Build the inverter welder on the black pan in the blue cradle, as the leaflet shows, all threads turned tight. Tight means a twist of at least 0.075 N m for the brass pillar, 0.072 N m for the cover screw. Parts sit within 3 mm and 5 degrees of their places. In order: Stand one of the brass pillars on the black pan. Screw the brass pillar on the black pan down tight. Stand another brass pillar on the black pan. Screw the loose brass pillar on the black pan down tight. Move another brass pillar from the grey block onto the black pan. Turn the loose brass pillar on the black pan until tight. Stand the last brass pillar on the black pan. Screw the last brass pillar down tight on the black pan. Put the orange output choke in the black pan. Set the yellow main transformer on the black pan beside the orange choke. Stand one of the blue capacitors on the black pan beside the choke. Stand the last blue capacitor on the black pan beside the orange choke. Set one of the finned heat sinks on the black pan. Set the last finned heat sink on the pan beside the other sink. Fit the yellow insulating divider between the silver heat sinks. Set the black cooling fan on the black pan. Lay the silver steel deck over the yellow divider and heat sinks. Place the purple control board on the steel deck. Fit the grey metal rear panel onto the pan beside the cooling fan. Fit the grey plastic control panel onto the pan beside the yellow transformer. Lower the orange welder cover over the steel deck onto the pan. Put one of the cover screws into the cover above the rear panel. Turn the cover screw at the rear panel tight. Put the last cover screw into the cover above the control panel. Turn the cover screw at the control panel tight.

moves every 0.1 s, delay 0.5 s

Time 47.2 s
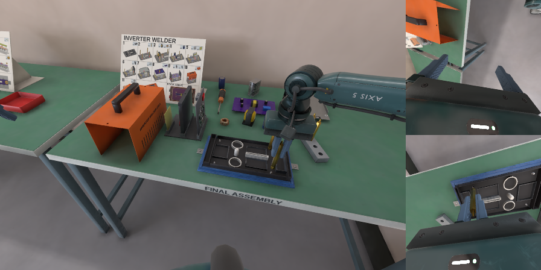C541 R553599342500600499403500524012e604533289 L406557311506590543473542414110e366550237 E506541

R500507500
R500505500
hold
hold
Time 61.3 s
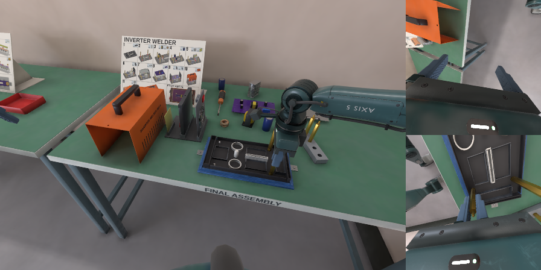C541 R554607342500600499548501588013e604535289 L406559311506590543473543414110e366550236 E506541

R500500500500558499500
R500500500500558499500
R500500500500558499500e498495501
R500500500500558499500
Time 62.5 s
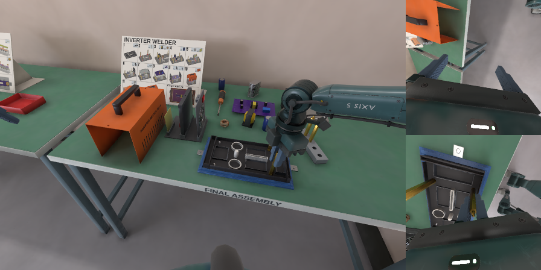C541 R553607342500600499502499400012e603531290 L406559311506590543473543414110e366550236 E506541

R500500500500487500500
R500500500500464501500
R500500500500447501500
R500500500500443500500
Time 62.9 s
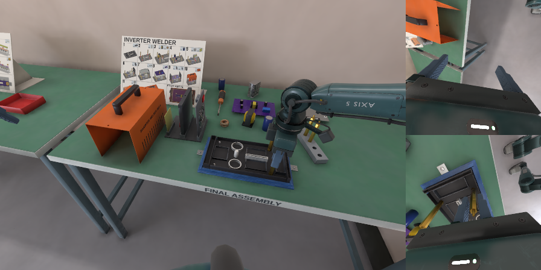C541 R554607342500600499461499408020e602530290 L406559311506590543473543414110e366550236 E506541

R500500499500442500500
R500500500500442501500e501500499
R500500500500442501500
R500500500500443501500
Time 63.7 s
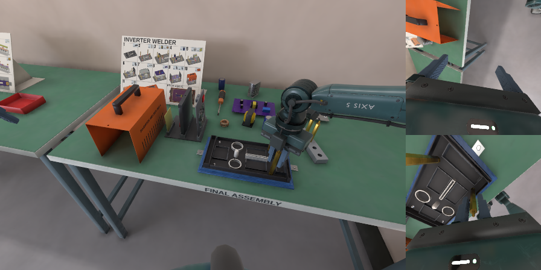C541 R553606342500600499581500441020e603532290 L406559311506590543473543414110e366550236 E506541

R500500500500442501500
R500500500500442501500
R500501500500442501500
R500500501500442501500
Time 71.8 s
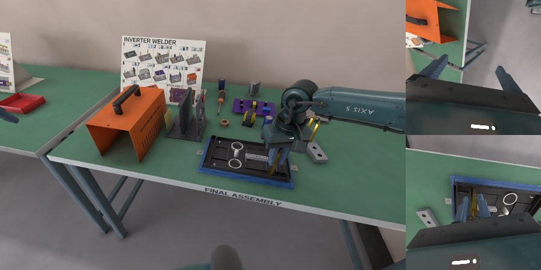C541 R554607342500600499401499486020e604537289 L406559311506590543473543414110e366550236 E506541

hold
R500500500500513500500
R500500500500535500500
R500500500500550499500
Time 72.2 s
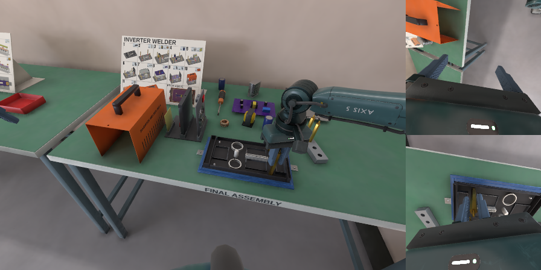C541 R554607342500600499401499486012e604537289 L406559311506590543473543414110e366550236 E506541

R500500500500555499500
R500500500500555500500e500497500
R500500500500555500500
R500500500500555499500
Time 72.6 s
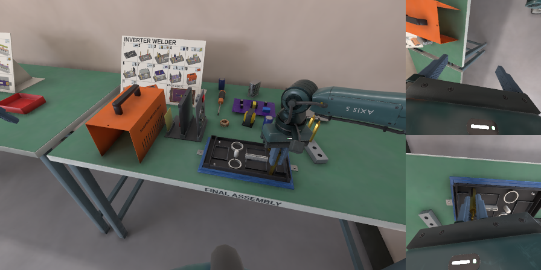C541 R553607342500600499400500502012e604537289 L406559311506590543473543414110e366550236 E506541

R500500500500555499500
R500500500499555499500e498496501
R500500500499555499500
R500500500500555499500
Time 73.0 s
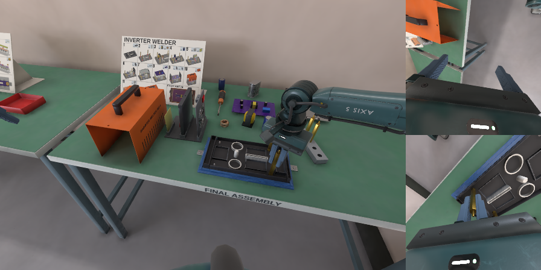C541 R553608342499600499441500581012e604537289 L406560311506590543473543414110e366551235 E506541

R500500500500556499500
R500500500499556500500
R500500500499555500500e498495501
R500500500499555499500
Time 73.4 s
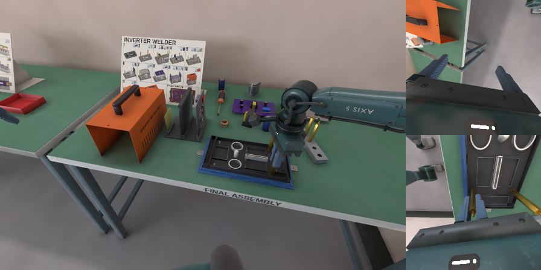C541 R554607342499600499520501598012e604535289 L406559311506590543473543414110e366550236 E506541

R500500500499555499500
R500500500500556500500
R500500500500556499500
R500500500500555499500
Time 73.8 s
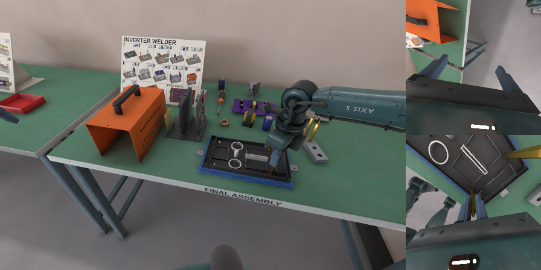C541 R554607342499600499586501551012e604534289 L406559311506590543473543414110e366550236 E506541

R500500500500555499500e498495501
R500500500500555499500
R500500500500555499500
R500500500500555499500
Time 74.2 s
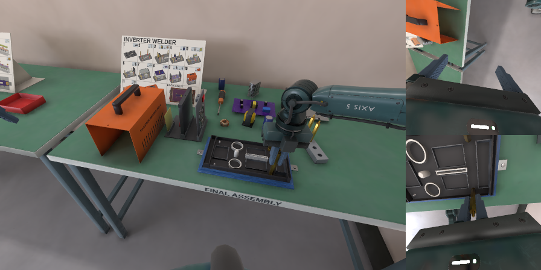C541 R553607342500600499595500470012e603533290 L406559311506590543473543414110e366550236 E506541

R500500500500555499500
R500500500499543499500e497494501
R500500500499522500500
hold
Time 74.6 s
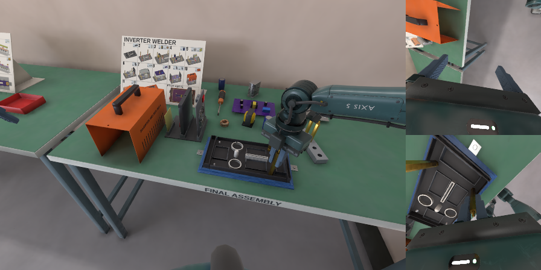C541 R553607342499600499542500409012e603532290 L406559311506590543473543414110e366550236 E506541

hold
R500500500499500499510
R500500500499500499507
hold
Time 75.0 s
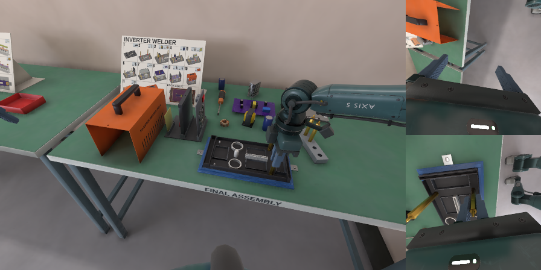C541 R553607342500600500485500401014e603530290 L406559311506590543473543414110e366550236 E506541

hold
R500498500
R500490500
R500480500
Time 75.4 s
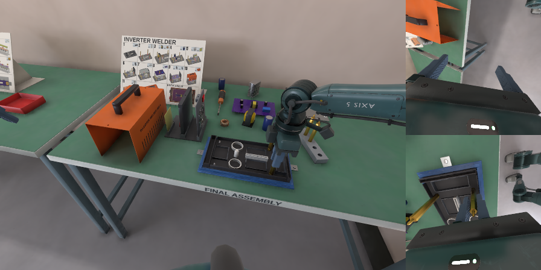C541 R553607342500600499483499401020e602530290 L406559311506590543473543414110e366550236 E506541

R500469500
R500462500
R500466500
R500475499
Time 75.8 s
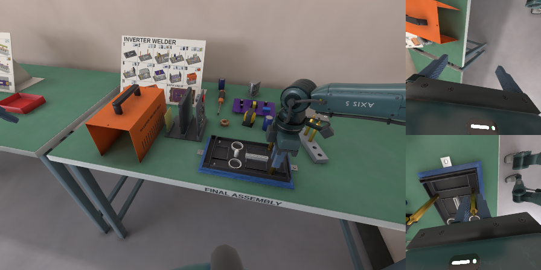C541 R553606342500600499483499401020e602530290 L406559311506590543473543414110e366550236 E506541

R500487500
hold
hold
R500500500
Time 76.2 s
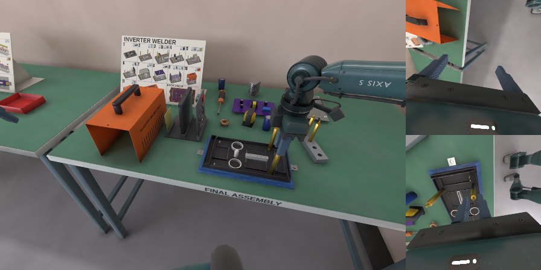C541 R553591342500600499483499401020e603523288 L406559311506590543473543414110e366550236 E506541

R502499501500499500500
R512497506501492500500
R523496513502484500500
R534496520503476499500
R541497525504470497500
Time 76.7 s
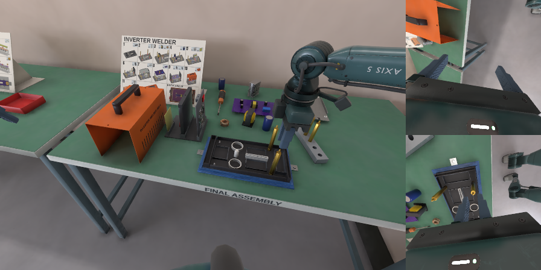C541 R553587342500600499483499401020e603522288 L406559311506590543473543414110e366550236 E506541

R543499529504467496500
R542501531504466496500
R540503532503466496500
R540506534503465495500
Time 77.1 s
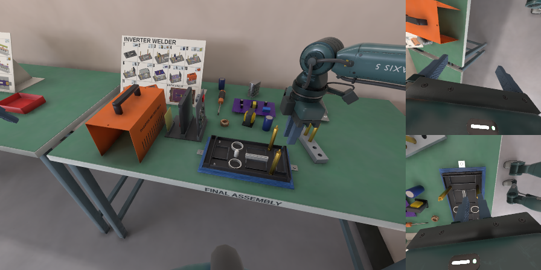C541 R563586348501600502505502400020e606523286 L406559311506590543473543414110e366550236 E506541

R538508535503466494500
R535509534503469494500
R528507528503476495500
R519505520502483496500
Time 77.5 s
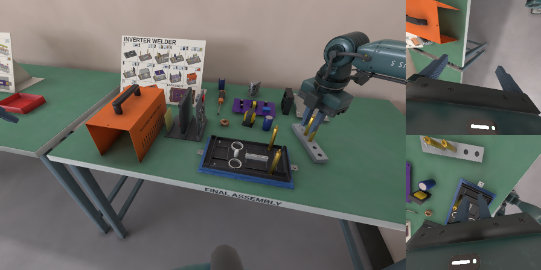C541 R581586361504600508553505415020e606526286 L406559311506590543473543414110e366550236 E506541

R509502511501491498500
R502501504
hold
hold
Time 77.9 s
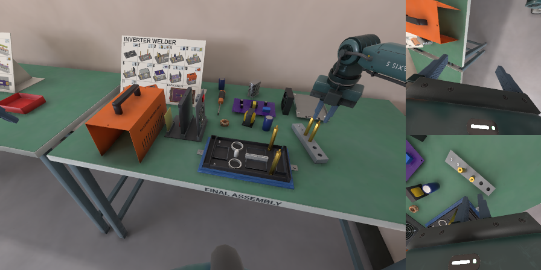C541 R597589374507599514585502447020e600532292 L406559311506590543473543414110e366550236 E506541

R500509502501500499500
R501518504
R501525505
R502526505
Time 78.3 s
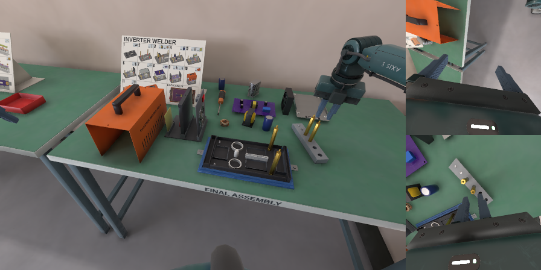C541 R599590377507599515589501454020e597533294 L406559311506590543473543414110e366550236 E506541

R502522504
R501515502
R500508501
hold
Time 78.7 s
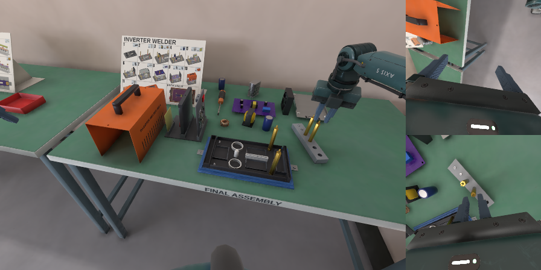C541 R599597379508598516589500454020e596536295 L406559311506590543473543414110e366550236 E506541

R500500500
R500500500500500500480
hold
hold
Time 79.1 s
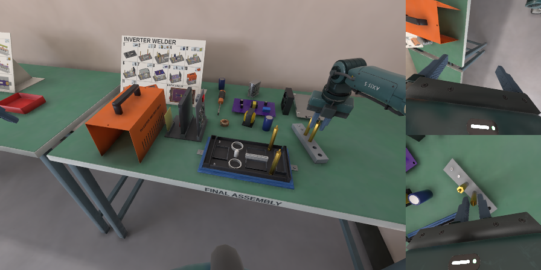C541 R600604380508598516589500454020e594541296 L406559311506590543473543414110e366550236 E506541

hold
hold
hold
R500490500
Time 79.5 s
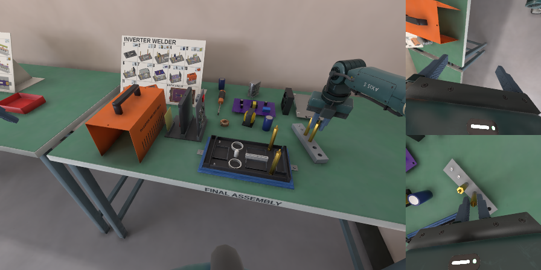C541 R600604380508598516589500454012e593541296 L406559311506590543473543414110e366550236 E506541

R500481500
R500477500
R500481500
R500489500
R500496500
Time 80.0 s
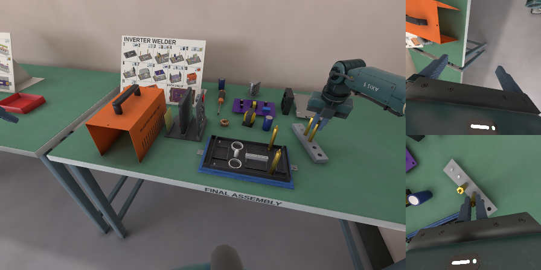C541 R600602380508598516589500454011e594540296 L406559311506590543473543414110e366550236 E506541

hold
hold
R490493492499492500500
R479486482498483499500e521482487
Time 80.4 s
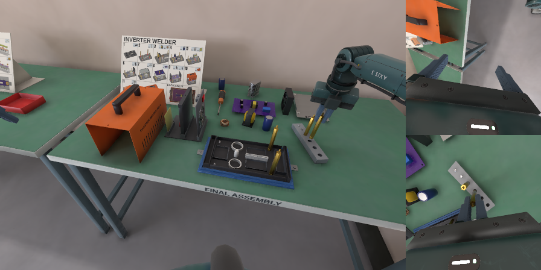C541 R600595380508598516589501454011e594536296 L406559311506590543473543414110e366550236 E506541

R467480475497474499500e522480484
R456479472496468500500e516483487
R449481474496464500500
R446485476496463500500
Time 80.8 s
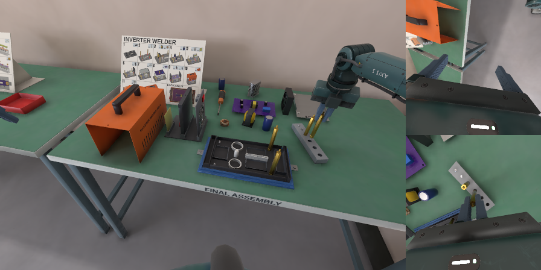C541 R598594379507598516591500458011e596535295 L406559311506590543473543414110e366550236 E506541

R444490479496463500500
R442493481497464501500
R441497484498464502500
R440500485499463502500
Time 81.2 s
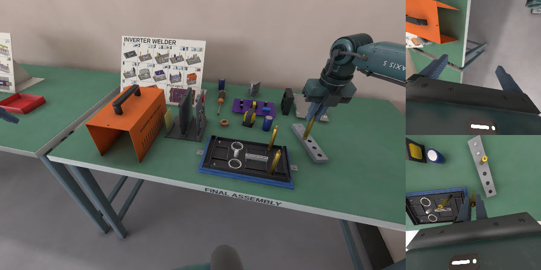C541 R580586368502599513600498502011e603528289 L406559311506590543473543414110e366550236 E506541

R439504488499464502500
R439507490500464503500
R439512492501464503500
R441514494502465503500
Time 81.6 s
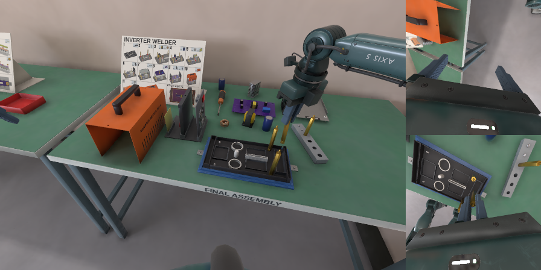C541 R555583359495600508583500555011e599526292 L406559311506590543473543414110e366550236 E506541

R447517495502466504500
R456518497502470504500
R474518499501481503500
R488515500501491501500
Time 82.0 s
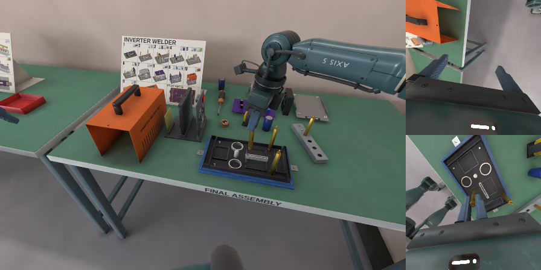C541 R529586355488599503542502591011e587529299 L406559311506590543473543414110e366550236 E506541

R497508501
R499502500
R501500500500500500500
hold
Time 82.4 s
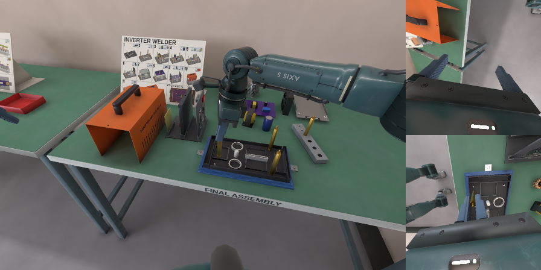C541 R510594353483599499501501600011e575536303 L406559311506590543473543414110e366550236 E506541

hold
R501503498499500501500
R501507497
R501508498
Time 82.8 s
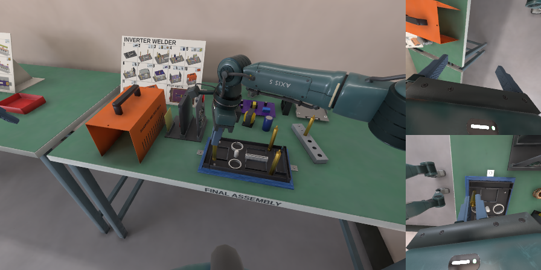C541 R509596354483599500498500600011e574537304 L406559311506590543473543414110e366550236 E506541

R500508499
R500508500
R500507500e499499500
R500504500
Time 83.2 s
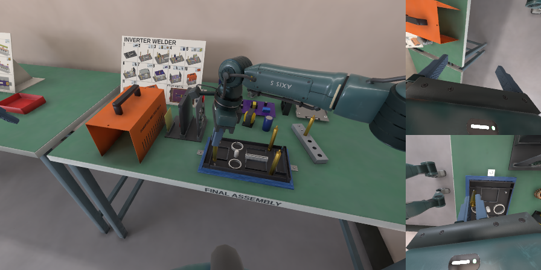C541 R509597353482598499498501600011e575537303 L406559311506590543473543414110e366550236 E506541

hold
hold
hold
R501502500500500500513
